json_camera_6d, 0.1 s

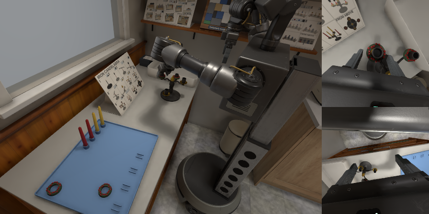R 319 -256 815, -8 76 64, -30 59 -74, 110. L 12 -239 1208, -29 36 89, 89 -23 38, 70. Base. Camera 766, 8 -76 -64
{"right": {"position": [0.319, -0.256, 0.815], "rotation": [0.950, 0.254, -0.184, -0.303, 0.595, -0.745], "gripper": 0.110}, "left": {"position": [0.012, -0.239, 1.208], "rotation": [-0.345, -0.905, 0.250, 0.894, -0.235, 0.382], "gripper": 0.070}, "base": [0.000, 0.000, 0.000]}

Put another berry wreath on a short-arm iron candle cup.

{"right": {"position": [0.320, -0.255, 0.815], "rotation": [0.950, 0.254, -0.184, -0.303, 0.595, -0.744], "gripper": 0.110}, "left": {"position": [0.011, -0.222, 1.176], "rotation": [-0.416, -0.879, 0.234, 0.852, -0.286, 0.440], "gripper": 0.070}, "base": [0.000, 0.000, 0.000]}
